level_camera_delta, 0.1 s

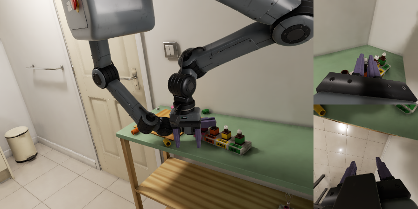R 49 415 678, 0 100 0, 97 0 -26, 60. L 175 450 880, 100 -1 -8, -8 0 -100, 14. Base. Camera 538, -5 36 93, 99 14 0

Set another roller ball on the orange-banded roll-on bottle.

R499500500 L496509500500500503486 B500500500
